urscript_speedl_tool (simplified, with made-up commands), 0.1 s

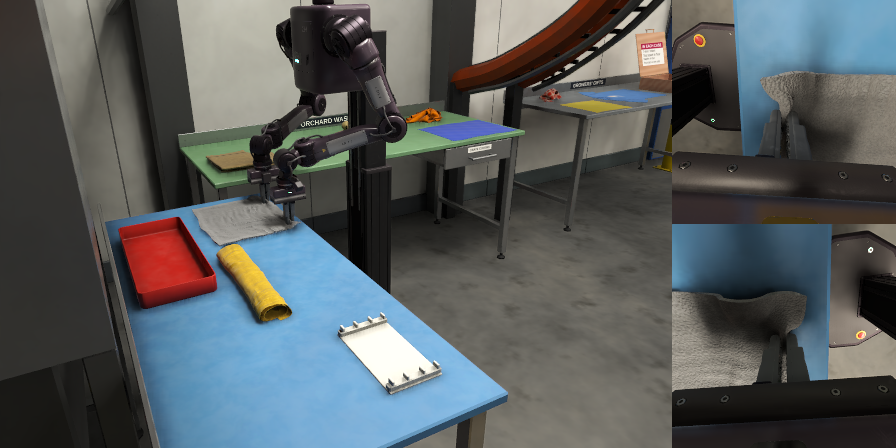R -286 662 1839, -1 100 -1, 90 1 43, 5. L -177 662 1625, 0 100 0, -90 0 -43, 5. Base. Camera 677, -1 39 92, 100 3 0

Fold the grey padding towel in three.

right: speedl(in_tool([0.001, -0.043, -0.107, -0.19, 0.01, 0.00]), a=5)
right: rq_move(241)
left: speedl(in_tool([0.000, 0.046, -0.103, 0.17, 0.01, 0.00]), a=5)
left: rq_move(242)
set_base([0.000, 0.000, 0.00])
